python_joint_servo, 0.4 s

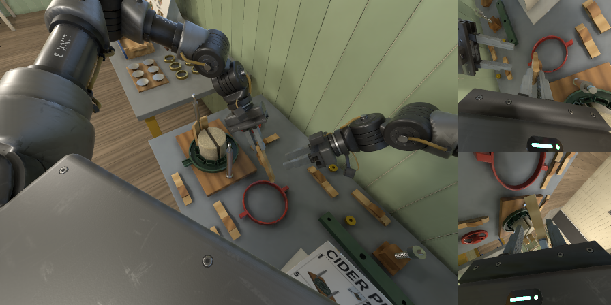R joints 88 21 -108 92 -31 33 -93, 471 22 197, -36 70 -62, -91 -10 41, 46. L joints 104 36 -122 109 -31 26 6, 461 118 217, -22 -59 -78, -35 79 -50, 11. Torso joints 739. Base. Camera 115 33 684, 50 27 -82, 47 -88 0
right.servo_j([1.541, 0.368, -1.893, 1.611, -0.542, 0.569, -1.626])
right.gripper.move(0.046)
left.servo_j([1.813, 0.636, -2.132, 1.910, -0.547, 0.455, 0.102])
left.gripper.move(0.011)
torso.move(0.739)
base.move(0.000, 0.000, 0.000)

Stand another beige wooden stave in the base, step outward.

right.servo_j([1.650, 0.310, -2.021, 1.545, -0.741, 0.407, -1.485])
left.servo_j([2.025, 0.777, -2.170, 1.996, -0.828, 0.365, 0.169])
left.gripper.move(0.000)
